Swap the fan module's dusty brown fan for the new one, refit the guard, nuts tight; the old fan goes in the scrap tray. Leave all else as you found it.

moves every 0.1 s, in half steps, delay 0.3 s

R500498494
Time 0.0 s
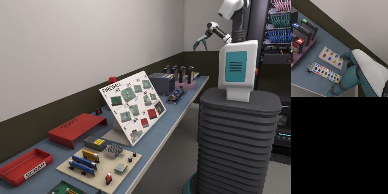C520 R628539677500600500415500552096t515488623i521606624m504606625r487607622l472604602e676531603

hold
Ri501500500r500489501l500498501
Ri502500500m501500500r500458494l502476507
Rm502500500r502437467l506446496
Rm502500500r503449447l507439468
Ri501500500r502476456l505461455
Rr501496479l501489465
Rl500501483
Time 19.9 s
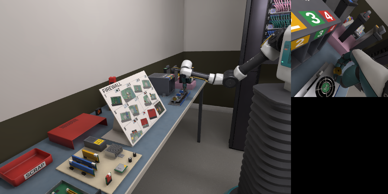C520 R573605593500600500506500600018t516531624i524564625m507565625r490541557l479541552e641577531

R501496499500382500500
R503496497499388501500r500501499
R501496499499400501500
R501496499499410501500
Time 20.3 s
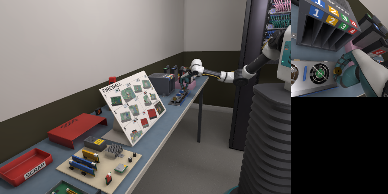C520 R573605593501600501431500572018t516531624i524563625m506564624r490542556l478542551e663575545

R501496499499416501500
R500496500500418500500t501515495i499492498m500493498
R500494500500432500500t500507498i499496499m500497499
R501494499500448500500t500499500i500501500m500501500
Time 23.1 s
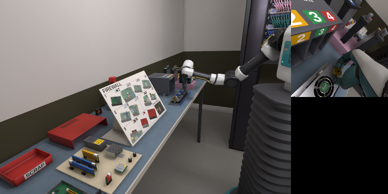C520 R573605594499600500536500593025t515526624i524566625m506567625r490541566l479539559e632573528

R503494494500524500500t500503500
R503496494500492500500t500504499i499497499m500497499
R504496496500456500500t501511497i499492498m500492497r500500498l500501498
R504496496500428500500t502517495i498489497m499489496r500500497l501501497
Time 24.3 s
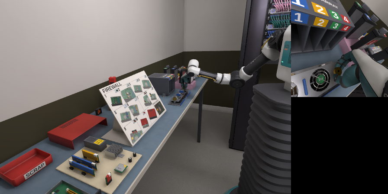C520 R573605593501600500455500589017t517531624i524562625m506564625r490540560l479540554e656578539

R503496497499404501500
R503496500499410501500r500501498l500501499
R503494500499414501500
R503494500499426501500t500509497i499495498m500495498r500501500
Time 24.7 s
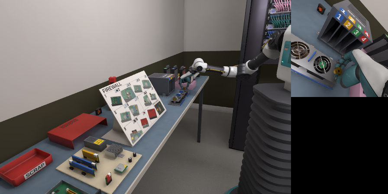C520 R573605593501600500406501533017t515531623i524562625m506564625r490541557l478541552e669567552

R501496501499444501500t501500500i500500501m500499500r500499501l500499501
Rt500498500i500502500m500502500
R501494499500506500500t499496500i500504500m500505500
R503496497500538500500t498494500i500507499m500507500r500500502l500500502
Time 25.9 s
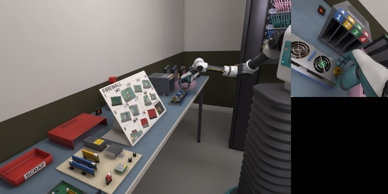C520 R574605594500600500421500562034t515522624i524571626m506571625r490540565l479539557e666572548

R497498497501622499500t500506500i500495500m500496500
R498498496500622497500i500495500m500496500
R500496497499614499500t500505500i500495500m500496500
R500494497499604499500t500500499i500496500m500496500
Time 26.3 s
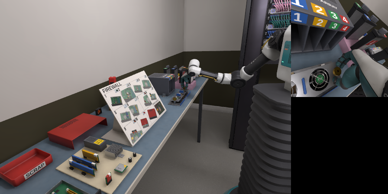C520 R573605594499600500493500600029t515525625i524568625m506569625r490540566l479539559e645578533

R503496497500586497500t501502499i500499500m499500500
R503496494501562499500t501509498i499497499m500498499r500500499l500500499
R503496494501532499500t502516496i499494498m500494498r500500497l501500497
R504494496500498500500m500494498
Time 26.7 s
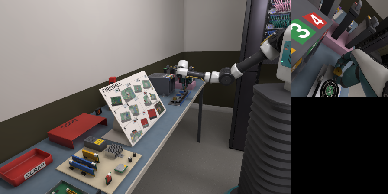C520 R573605594499600500561501579022t515528624i524564626m506566625r490540566l478539559e624566527

R503494497500464500500t501514496i499492497m500492497r500500497l501501497
R504496498500432500500i498491497r500500497l501501498
R504496498500412500500r500500497l501501498
R504496498500394500500t500514496i499492498r500500497l500500498
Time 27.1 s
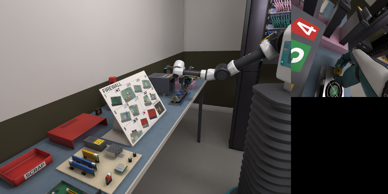C520 R573605593500600500564500577018t516531624i524564625m506565625r490540563l479539556e623565527

R504496498500384500500t500517495i499491498r500500497l500500498
R503494497500378500500t500519493i499490497m499492497l500500498
R501496499500380500500t500521493m499491497r500501497l500501498
R503496500500378500500
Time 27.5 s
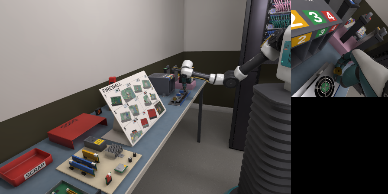C520 R573605593500600500499500600018t516531624i524563625m506565624r490540560l479540554e643578532

R503496500499380501500t500520493i498490497l500501499
R501496499499392501500t500519493m500492497r499501499l500501499
R501496499499402501500t500518494
R500496500499410501500t499517494i498491497m501493497r500502499
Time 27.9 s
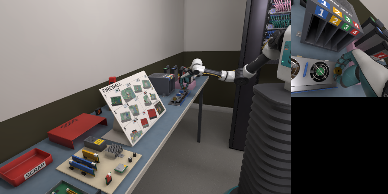C520 R573605593501600500425501566017t516531624i525563625m505564625r490541557l479541552e664573546

R500496500499414501500t500516495
R500496500499422501500t500510497i499495498m500496498r500501500
R500496500499440501500t500502500i500499500m499499500r500499500
R501496499499466501500t500499500i500502500m499501500
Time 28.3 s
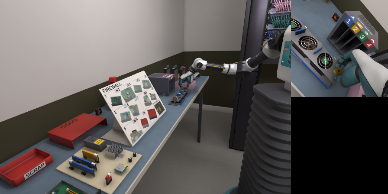C520 R574605594501600501400501507017t515531624i524563625m506565625r490542556l478542551e667563555

R501496499500500500500t500497500i500504500m500504500
R501496499500532500500t499494500i500507500m500507500r500499502l500499501
R501496496500560500500t499493500i499507500r500498503
R501496496500576500500i499504500m501503500r500499506l500498505
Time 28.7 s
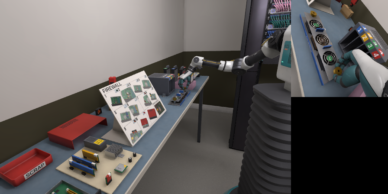C520 R573605594500600500402500481022t516529624i525565625m505566625r490542556l478542551e663561556

R501496496501584501500r500500504l500499504
R500496497501588501500t500499500r500500503l501498504
R498496496500598500500r500500502l501499503
R497496497500610500500r500500502
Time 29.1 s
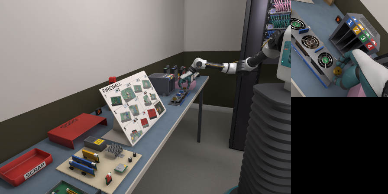C520 R574605594500600500404500529034t515522624i524572625m506572625r490540561l478540555e669566553

R498498496500618500500r500500502
R500498497500620500500r500500502l500500502
R500498497501622499500t500505500i500496500m500496500r500500502
R500496497500622497500
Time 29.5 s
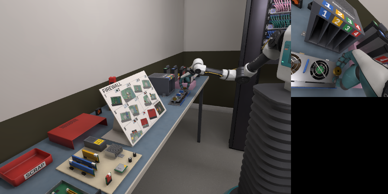C520 R573605594499600500449500586034t515522624i524572625m506572625r490540564l479539558e658577541

R498496496500616497500i500496500
R498496496500606497500t500504500i500496500m500496500
R501496496500590497500t500504500i500496500
R503494497500568500500t500504500i500496500m500496500
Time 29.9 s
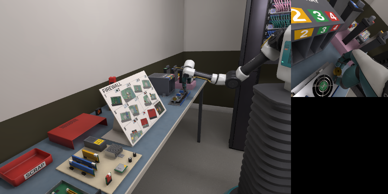C520 R573605594499600500530500595027t515526624i524568625m506568625r490540566l479539559e634574529

R504494496500544500500i500499500m500499500
R503496494500520500500t502511497i499496499m500496499r500500498l500501498
Rt503519493i499492497m500493496r500500497l501500497
R503496497500500500500t503521492i498490496m499491496l501501497
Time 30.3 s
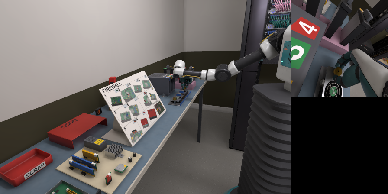C520 R573605594500600500572500569021t514528625i524565625m506565625r490540566l479539559e620562527

Rt503521493i498487496m499490496r500500497l501501497
Rr500500497
Rm500491497l500500498
Rr500500497l500500498
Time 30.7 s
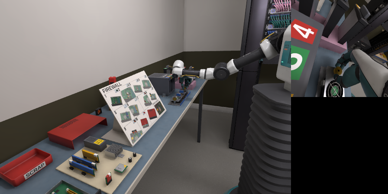C520 R573605593500600500574500567018t515531624i524565625m506564624r490540562l479540556e619561527

R503494500
Rr499501497l500501498
hold
Rt504520493i498489497m500492497l500501498
Ri498490497m500493497r500501499
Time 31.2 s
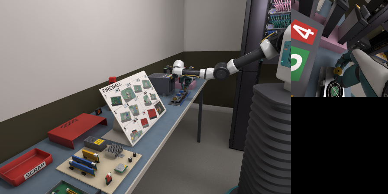C520 R573605594500600500574500567018t514531624i524564625m506563624r491540559l479540553e619560527

Rt503519494l500501499
R504496498500490500500m500493498r500501499
R504494498500476500500i499490497r500501499
R504494498500450500500t503518494m500494498
R504496498500426500500t502517495i499491497r500501499
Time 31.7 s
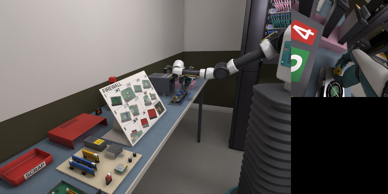C520 R573605594500600500574500568018t514530624i523564625m506563624r490542557l478542551e619561527

R504496498501406501500t502516495m500495498
R503496500501390501500i499492497m500496498
R503496500500380500500t501515496i499492498
R503496500500378500500t500516495
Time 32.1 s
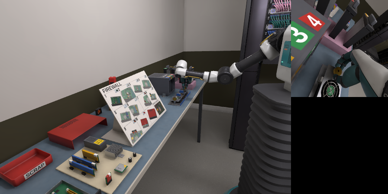C520 R573605594500600500542500591018t516530624i524564625m506563625r490543556l478542551e633573528

R503496500500380500500t500519494i498491497m500496498
R503496497501380501500t500518494i498491497
R503496497501382501500m500496499
R503496497500392500500t499519494
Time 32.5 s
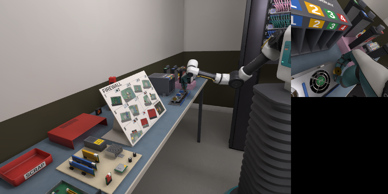C520 R573605594500600500463500593018t517530624i524564625m506562624r490543556l478542551e656577540

R501496499499404501500t499520493i498488496m500493498
R501496499499410501500t499520493
R503496500499414501500t500519493
R501496499500426500500t500509498i499494499m500497499
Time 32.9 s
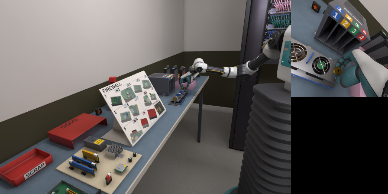C520 R574605594501600500408501540018t517531624i524565625m506563625r490543556l478542551e669567553

R501496499500444500500t500499500i500501500m500501500
R501496499500474500500t500497500i500502500m500502500
R503496497499508501500t500496500i500504500m500504500
R503496497500540500500t499494500i500506500m500507500r500498502l500499502
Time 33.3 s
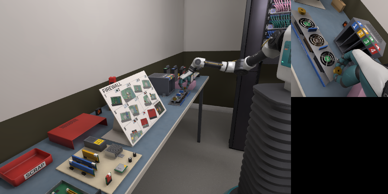C520 R573605594500600500401500486019t516531624i524565625m506563625r490543556l478542551e663561556

R503496497500564500500t499494500r500499503l500499503
R501496496500580500500i500502500r500498507l501498506
R500496494501588501500l500499504
R500496494501590501500i499499500
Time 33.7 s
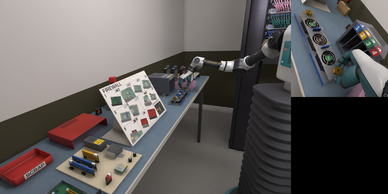C520 R574605594501600500400501497029t516525624i524571626m506569625r490542557l478541552e667563555

R498498496500602500500r500500502l500500502
R499498499500612500500r500500502
R498498496500618500500r500500502
R498498496500620500500t499503500i500496500m500497500r500500502l501499502
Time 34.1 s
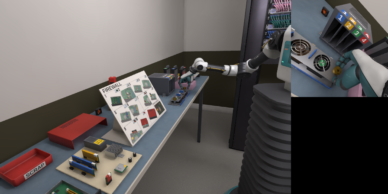C520 R574605594500600500417500555034t516522624i524571626m506571625r490540563l478540556e666572548

R498496496500622497500t499504500i500495500m500496500
R498496496500624497500i500495500m500496500r500500501
R498496496500614497500t500503500i500495500m500496500
R500498497501602499500t500499500m500496500
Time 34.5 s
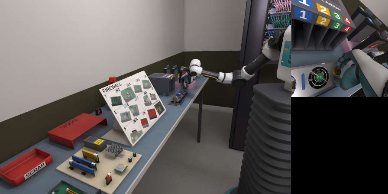C520 R573605594499600500484500599031t515524624i523569626m506570625r490540565l479539559e645578533

R503496497501582499500t501500500i500499500m501500500
R503494494500560500500t501506499i500497499m500498499r500500499l500500499
Rt501516497i499493498m500494498r500500497l500500498
R503496497500494500500t502523493i499489496m499490496l501500497
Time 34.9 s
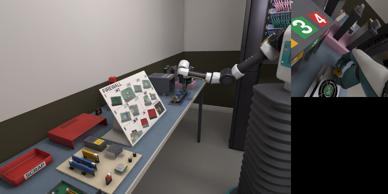C520 R573605594500600500557500582024t515526624i523564626m506565625r490540566l479539559e624566527

R503496497500460500500t502520493i498488496r500500497
R504496498500432500500t502514496i499490497m500493498r500500497l501501497
R504496498500410500500r500500497
R504496498500392500500t500514496r500500497l500500498
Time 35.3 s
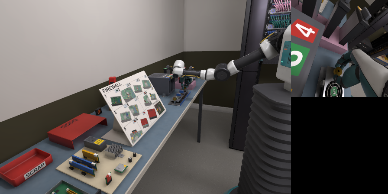C520 R573605594500600500567500574018t515530624i524563625m506563624r490540563l479539557e623566527

R504496498500382500500t500517495i498490497r500500497l500500498
R504496498500380500500t499519494i497489497m500493498l500500498
R504496498500380500500i497488496m500493497r500501498l500501498
R504496498500380500500i498488496m500494497
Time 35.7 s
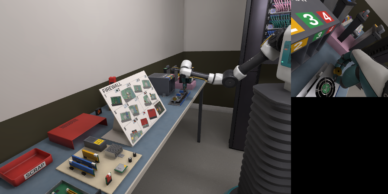C520 R573605594500600500508500600018t517529624i525563625m506562624r490540560l479539554e643578532

R504496498500382500500t499517495i498489497r499501499l500501499
R504496498499392501500t498516495m500495498r499501499l500501499
R503496500499404501500
R503496500499410501500t498514496r500501499l500501499
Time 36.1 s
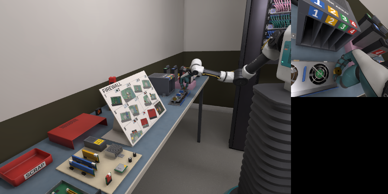C520 R573605594501600500431500572018t517530624i524563625m506562624r491541558l479540552e665573547

R503496500499414501500r500501499
R503496503500424500500t499507498i499494498m500497499
R503496503500442500500t500501500i500499500m500499500r500500501
R503496500500468500500t500498500i500502500m500502500r500499501l500499501
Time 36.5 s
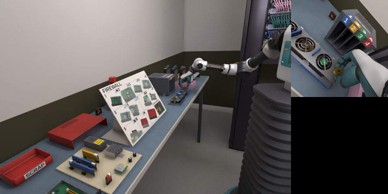C520 R573605594500600501401500513018t516530624i524564626m506563625r490542556l478542551e667563555

R503498500497502500500t500496500i500504500m500504500
R504498498497536500500t500493500i499508499m500507500r500499502
R503496497500562500500t499494500m500507500l500500501
R501494496501578501500t499497500i500504499m500504500r500499506l501499505
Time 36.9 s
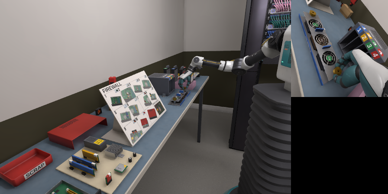C520 R573605594500600501402500479022t516528624i524566626m506564625r490541557l478541551e663561556

R500496494501586501500i501500500l501499504
R500498494500590500500r500500503
R498498496500598500500r500500502l500500502
R499496499500610500500i500499500r500500502
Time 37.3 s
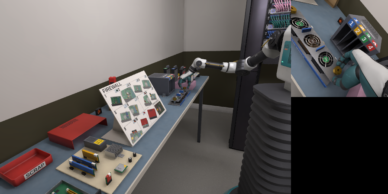C520 R574605594500600500403500523034t515522624i523573625m506571625r490540561l478540555e670566553

R499496499500618500500l500500502
R499496499500618500500i500499500r500500502l501499503
R498498496499622499500t500504500i500495500m500496500
R498498496500624497500
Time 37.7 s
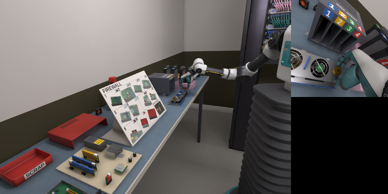C520 R574605594499600500442500581034t515522624i524571625m506571625r490540564l478540557e658577541

R498498496500618497500t500504500i500495500m500496500
R498496496500606497500t500499500i500495500m500496500
R501496496500588497500m500496500
R501494496501564499500t500501500i500499500m501500500
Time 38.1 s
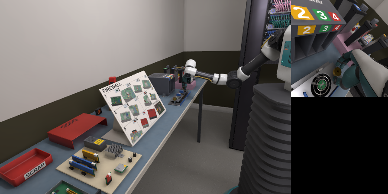C520 R573605594499600500522500598027t515525624i524567625m506568625r490540566l479539560e634574529

R504494496500536500500t500508499i499497499m500498499r500500499l500500499
R504496496500500500500t501516496i498494498m500495498r500500497l500500497
R503496497500468500500t502519494i498491497m499492497l501500497
R504496498500436500500t501517495r500500497
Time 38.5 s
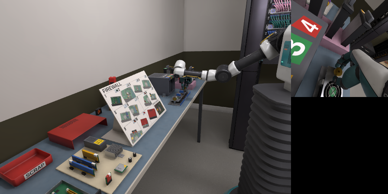C520 R573605594500600500570500571024t515525624i524564625m506565625r490540566l479539560e620562527

R504496498500414500500t501514496i499492497m500495498r500500497l501501497
R504496498500396500500t500513496
R504496498500384500500t499516495i499491497r500500497
R504496498500380500500t499518494i499490497m500495498r500500497l500500498
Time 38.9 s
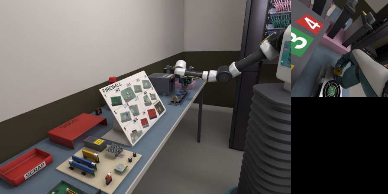C520 R573605594500600500548500588019t516529624i523563625m505563624r490540563l479539557e631572528

R504496498500380500500t499519494m500494498l500500498
R503496500500380500500t499520494i498488497m500493498r500501497l500500498
R503496500499380501500l500501498
R503496500499390501500
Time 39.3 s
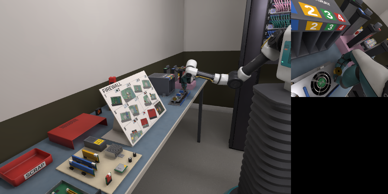C520 R573605594500600500471500596018t517530623i524563625m506563624r490540559l479540554e654578538

R503496500499400501500
R503496500499410501500t498518494m500492497r499502499l500501499
R503496500499414501500t498517494i498488496m500493497
R503496503500422500500t499511497i499492498m500495498r500501500
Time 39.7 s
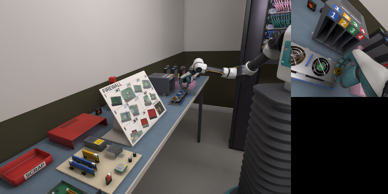C520 R573605594501600500411500545018t516530624i524564626m506563625r491541557l479541552e668567552

R503496503500438500500t500503500i500498500m500499500r500499501l500499500
R501496501499458501500t501499500i500502500m500501500l500499501
R503496500499478501500t500497500i500503500m500504500r500499500
Rt500494500i499507500m500507500r500499501l501500501
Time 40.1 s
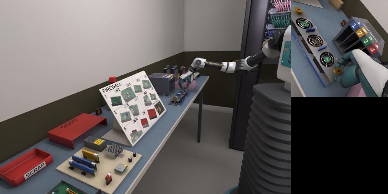C520 R573605594500600501401500489019t516530624i524564626m506564625r490542556l478542551e664561556

R503496497t499493500i499507499m500508500r500500502l500500503
Rt499496500m500504500r500499506l500499503
Rt499498500i500501499r500500504l501498504
R500496497i500499500l501499505
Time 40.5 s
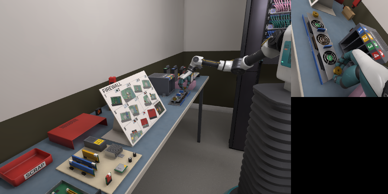C520 R574605594500600500403500476029t516526624i524570626m506569625r490540557l478541552e661561556

R500496497500504500500r500500502
R500496497500516500500r500500502
R503496497500534500500r500500502l500500502
R503496497500558500500r500500502l500500501
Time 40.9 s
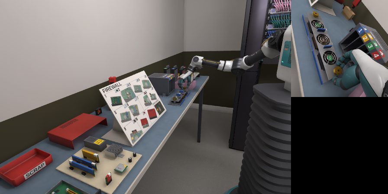C520 R573605594500600500403500476034t515522624i524572625m506572625r490540562l479539557e661561556

R501496496500576500500r500500502
R501496496500586500500
R500496494500590500500
R498496496500598500500
